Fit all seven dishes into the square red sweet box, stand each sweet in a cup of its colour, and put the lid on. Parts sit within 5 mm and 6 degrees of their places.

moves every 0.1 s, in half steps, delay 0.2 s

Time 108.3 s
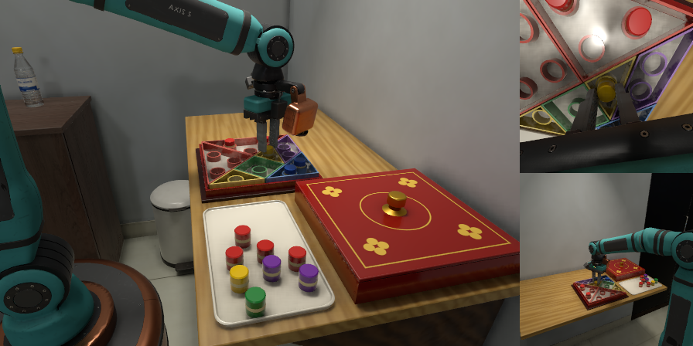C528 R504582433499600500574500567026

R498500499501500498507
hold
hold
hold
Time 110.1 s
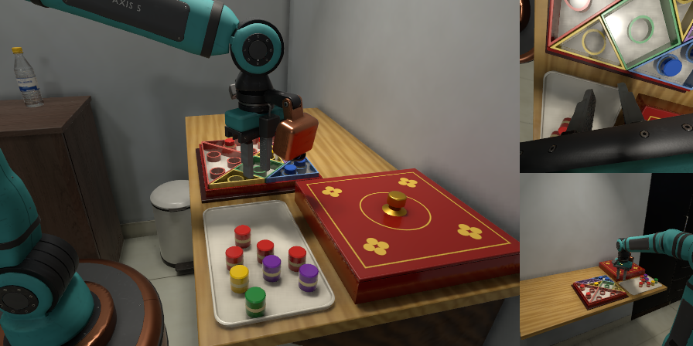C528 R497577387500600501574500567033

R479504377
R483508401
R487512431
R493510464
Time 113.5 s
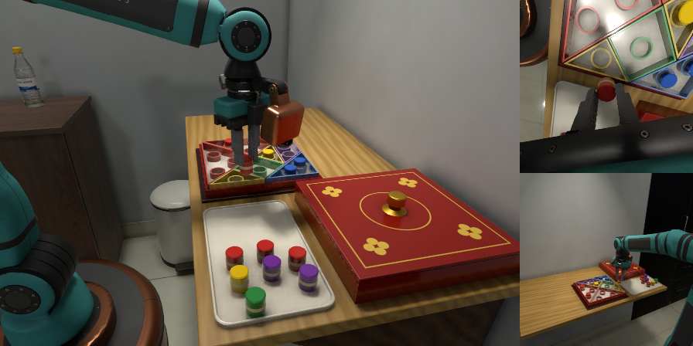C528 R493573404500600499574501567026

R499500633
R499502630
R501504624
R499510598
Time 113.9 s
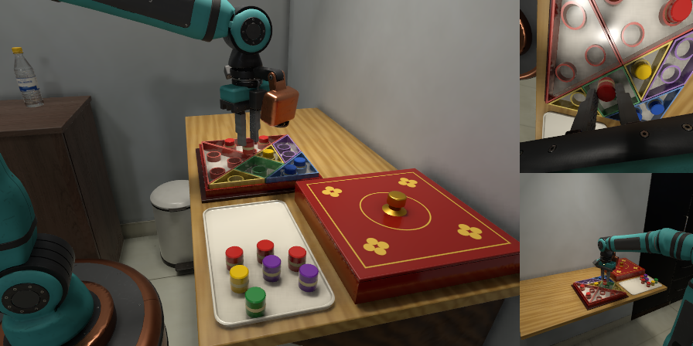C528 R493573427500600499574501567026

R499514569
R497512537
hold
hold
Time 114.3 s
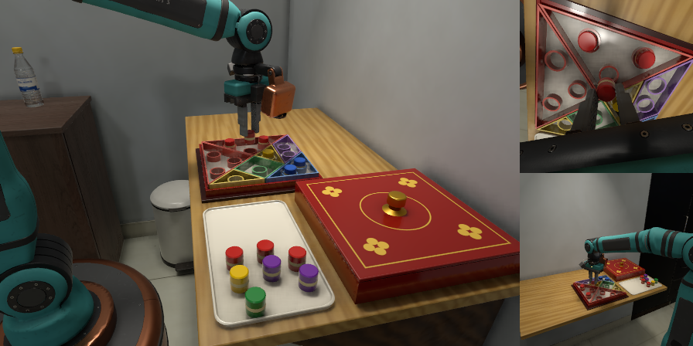C528 R493575442500600499574501567026

R498498499
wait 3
R499498497
hold
hold
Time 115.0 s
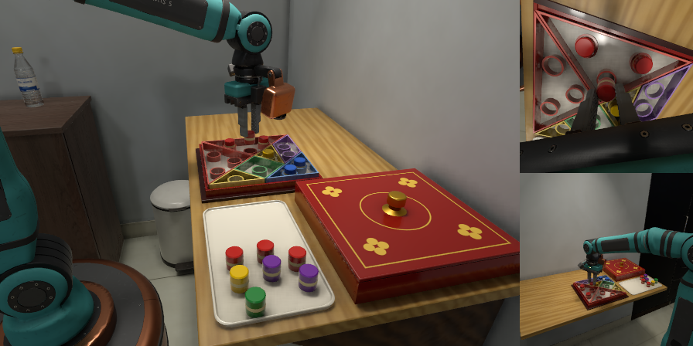C528 R493575442500600500574500567026

hold
R498512499
R498526499
R498534499
R498530499
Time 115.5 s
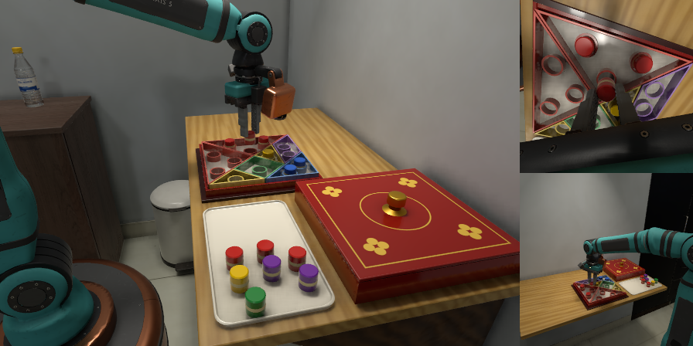C528 R493576442500600500574500567026

R498524499
R498520499
R498512499
R498504499501500498507
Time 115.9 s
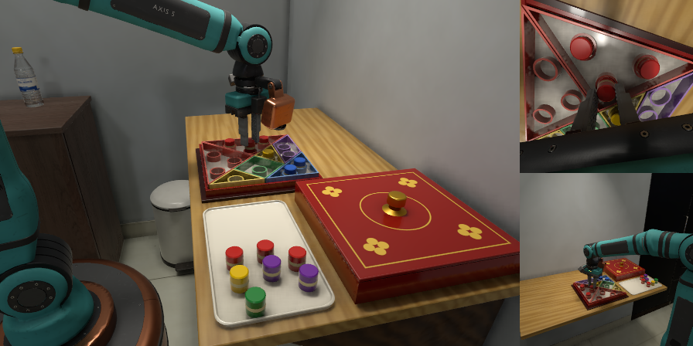C528 R493582442499600500574501567026

hold
R499498497
hold
hold
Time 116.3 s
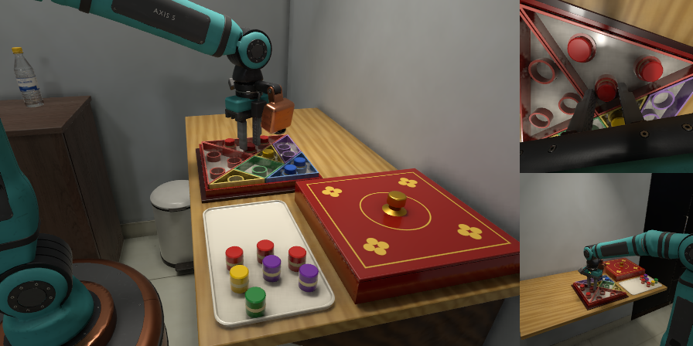C528 R493584442500600500574500567033

hold
R499478494
R498462484
R502456451
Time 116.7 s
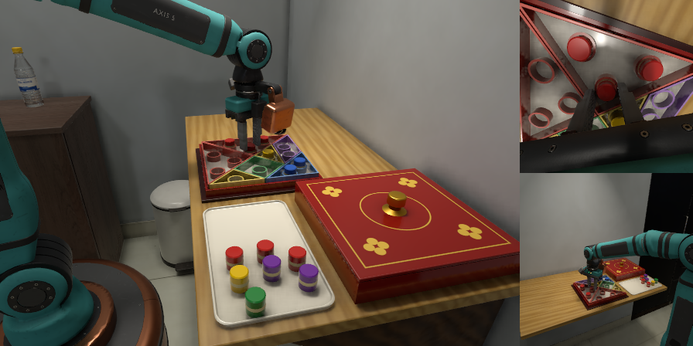C528 R493584442500600500574500567033

R505466414
R510480386
R509490376
R510496374
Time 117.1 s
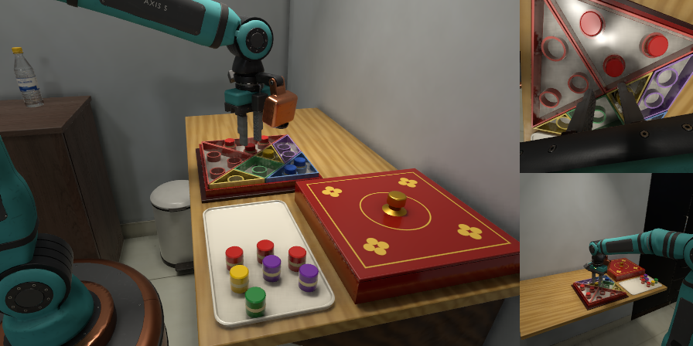C528 R494577429500600501574500567033

R509498373
R510500371
R510500371
R510498371
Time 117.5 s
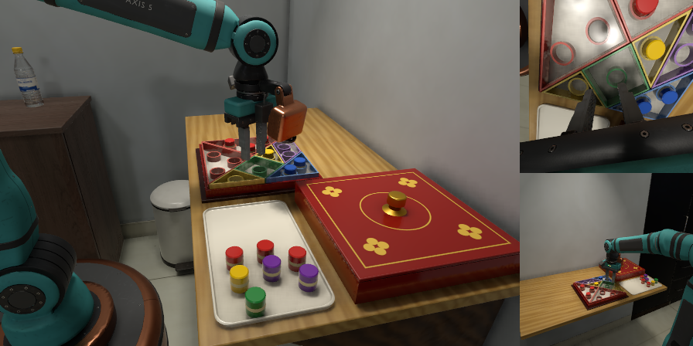C528 R496577410500600501574499567033

R510498371
R510498371
R510498374
R510498374
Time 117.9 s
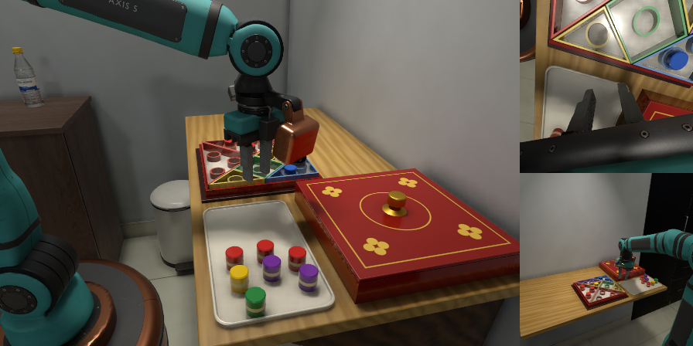C528 R498577384500600501574499567033

R510498374
R509500376
R509504383497500501500
R507510408
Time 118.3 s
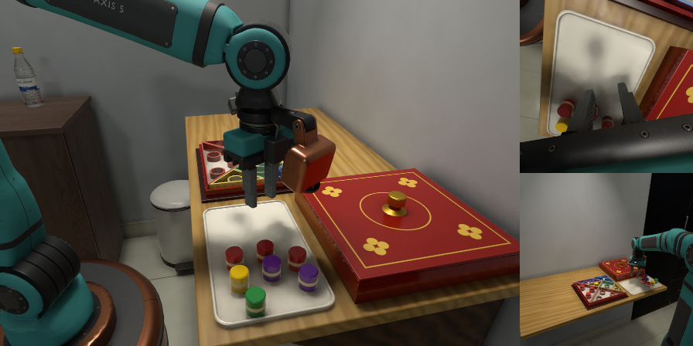C528 R500577365500600501574499567033

R503512435
R502510465
R500504486
hold
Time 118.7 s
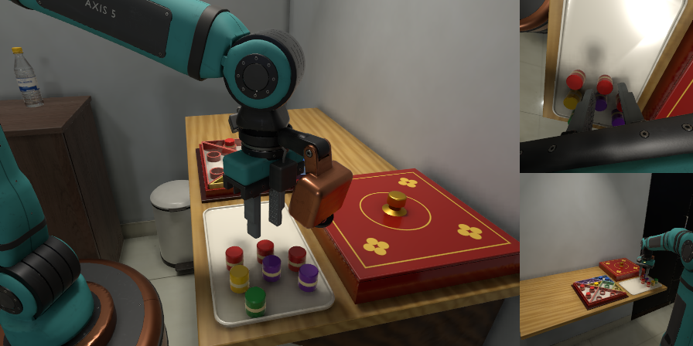C528 R501579348500600501574500567033

hold
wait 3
R498498503
hold
hold
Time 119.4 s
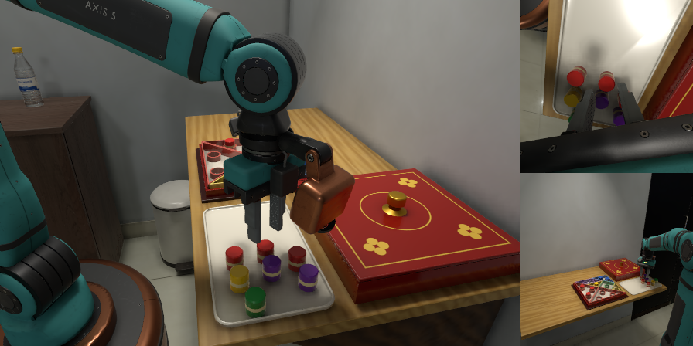C528 R501579348500600500574500567033

hold
R497514501
R497530501
R497538501
R500530500
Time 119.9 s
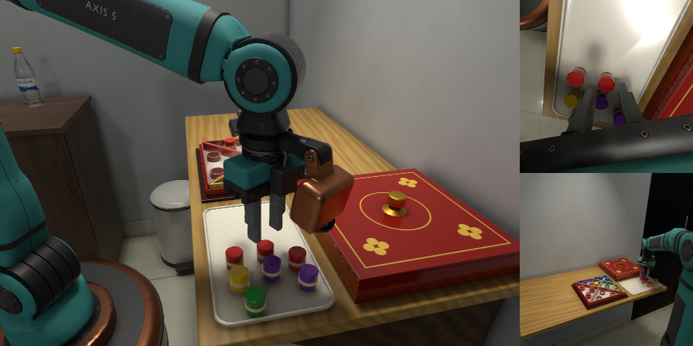C528 R501580348500600500574500567033

R499518502
hold
hold
hold
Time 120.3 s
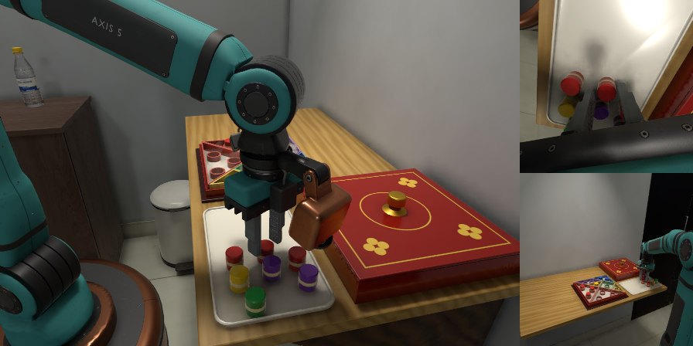C528 R501586348500600500574500567033

R498498499500500500490
hold
hold
R499498502
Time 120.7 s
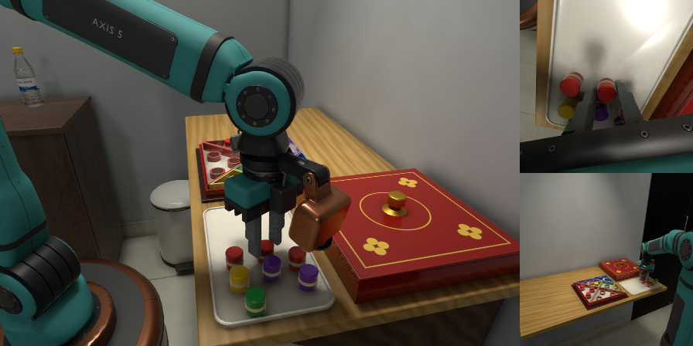C528 R501586348500600500574500567026

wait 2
R497476505
R495456511
R484436538
R474436567
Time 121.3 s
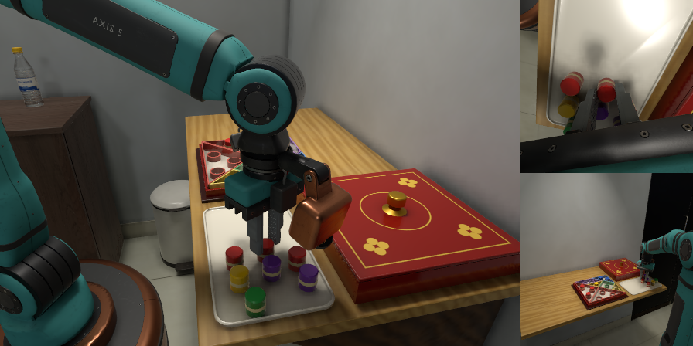C528 R501583349500600500574500567026

R464450596
R461472611
R458490619
R456498622
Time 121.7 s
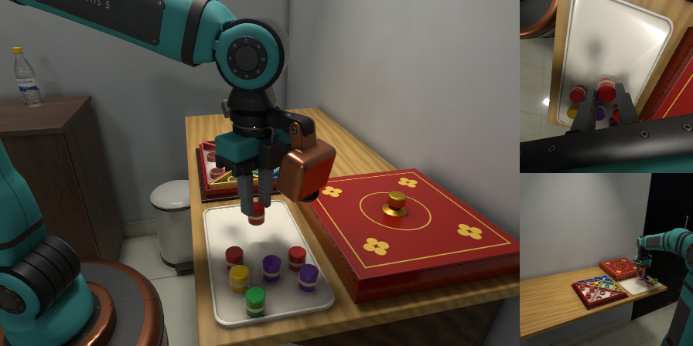C528 R496574364500600499574501567026

R456500622
R454498621
R456500622
R456498622
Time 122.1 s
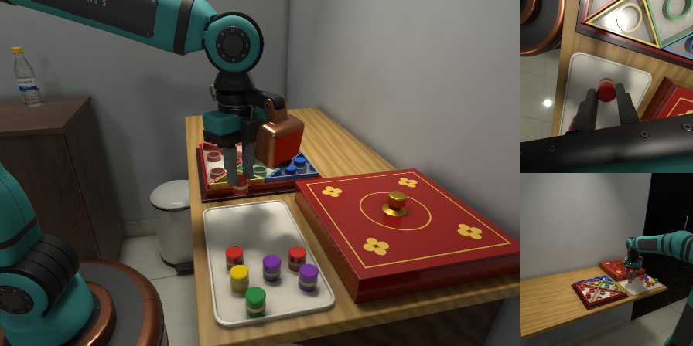C528 R488574385500600499574501567026

R456500622
R454500621
R454500621
R456498622
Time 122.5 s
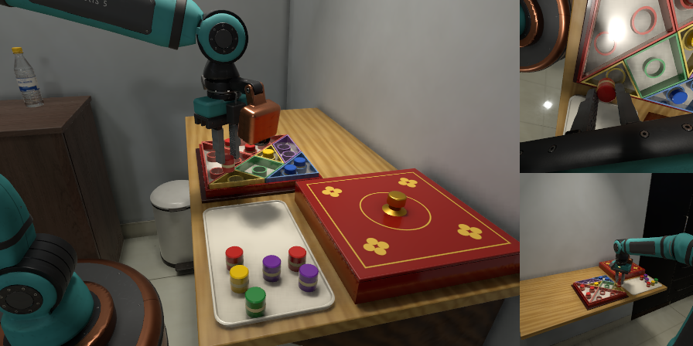C528 R482574404500600499574501567026

R457500621
R460502613
R467506591
R476508564
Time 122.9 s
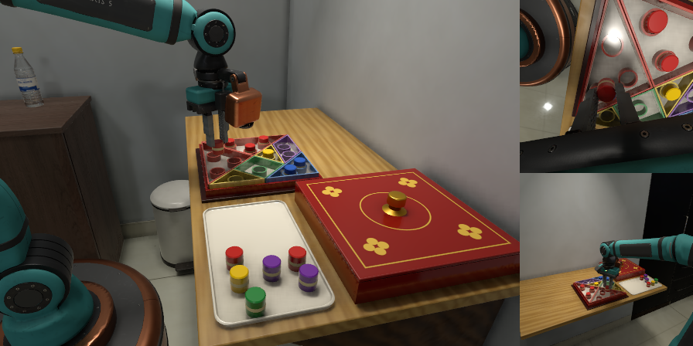C528 R473574428500600499574501567026

R486506534
hold
R498500503
hold
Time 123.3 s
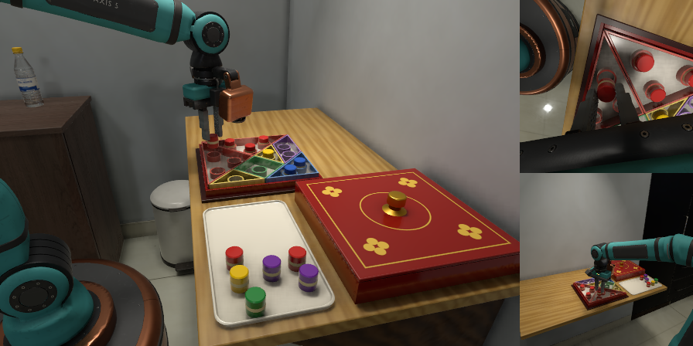C528 R470575437500600500574500567026

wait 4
R499498497
hold
hold
hold
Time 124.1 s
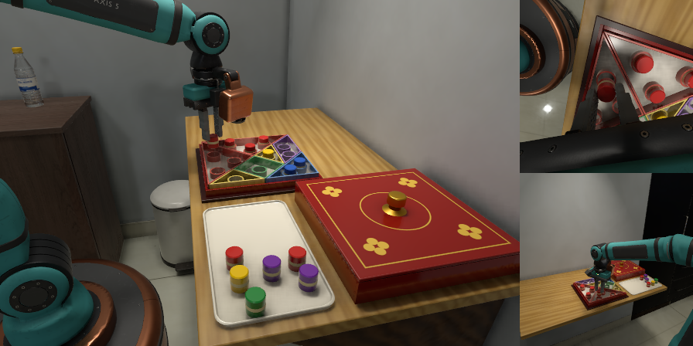C528 R471576437500600500574500567026

R497512501
R496526499
R497534501
R498532499
R498526499
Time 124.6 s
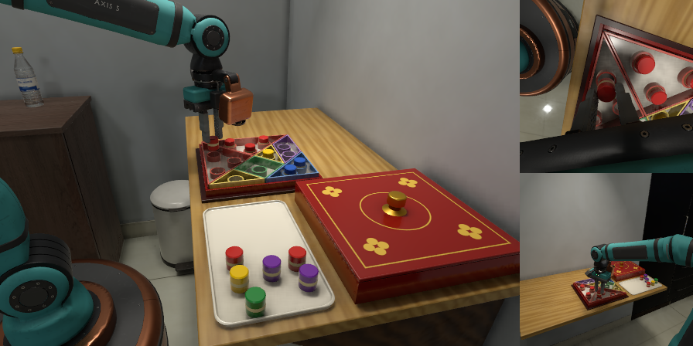C528 R470579437500600500574500567026

R498520499
R498512499
R498506499500500500510
R498500499500500500507
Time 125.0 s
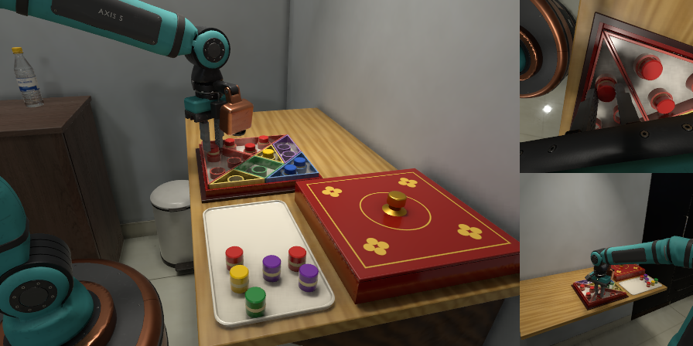C528 R470583437500600500574500567026

hold
hold
hold
hold
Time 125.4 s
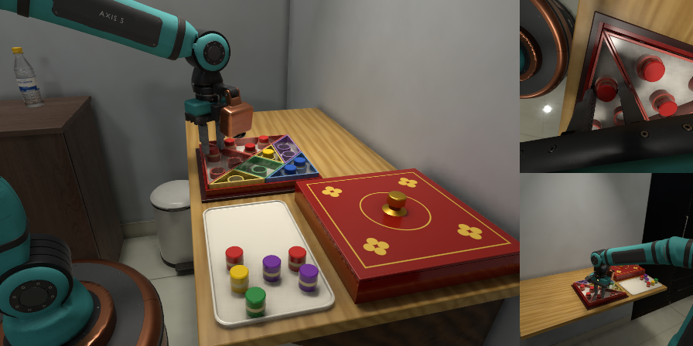C528 R470584437499600500574500567033

R499480494
R501462484
R509456451
R516466416
R522480389
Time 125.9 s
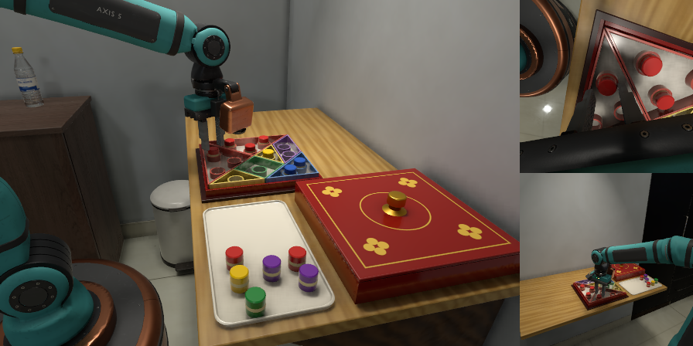C528 R471580435499600500574500567033

R524490379
R525496374
R525498374
R524498376
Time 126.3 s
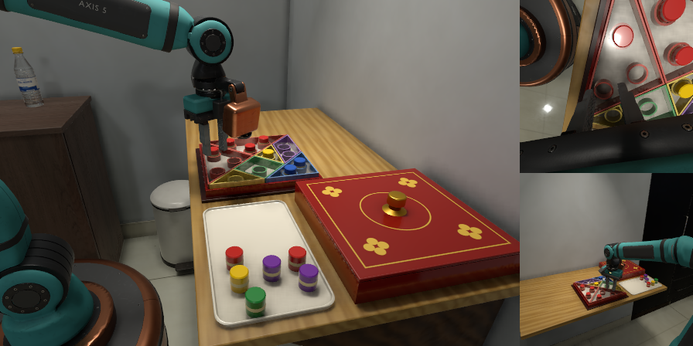C528 R475577413499600501574500567033

R524498376
R525498374
R525498374
R525498374
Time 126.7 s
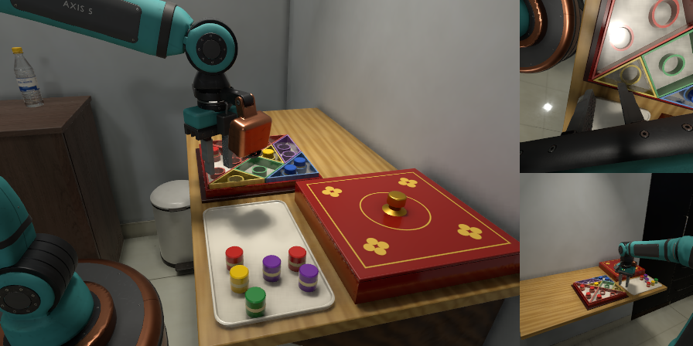C528 R479577394499600501574500567033

R525498374
R525500374
R525500374
R525500377
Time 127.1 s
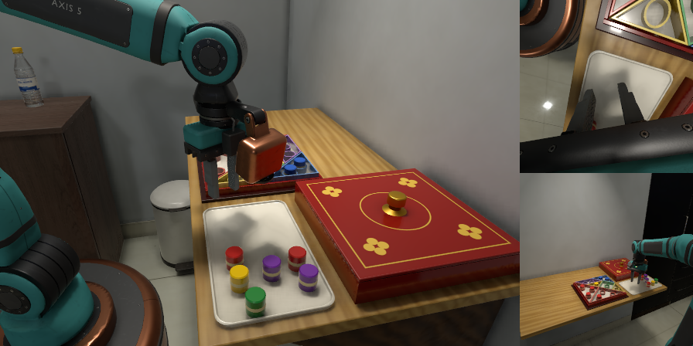C528 R485577369499600501574500567033

R523504385
R516510409
R511514437
R505510467
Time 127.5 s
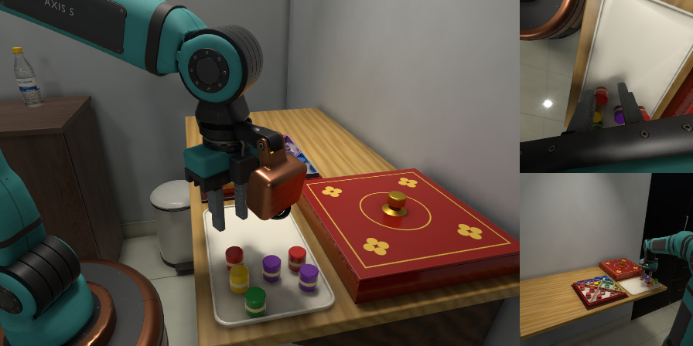C528 R488577350499600501574500567033

R502504487498500499500
hold
hold
hold
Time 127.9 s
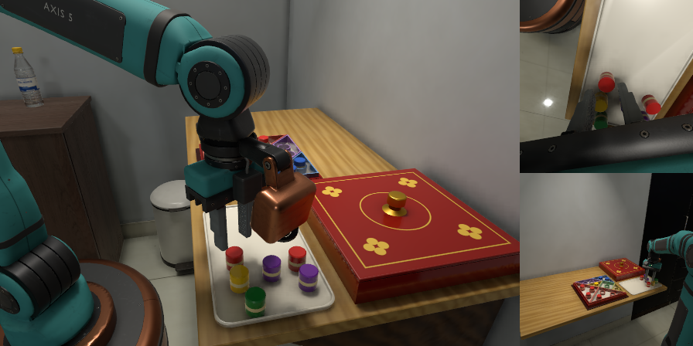C528 R490579344500600500574500567033

hold
hold
R499498502
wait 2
R499514502
R499530502
R499536502
R499530502
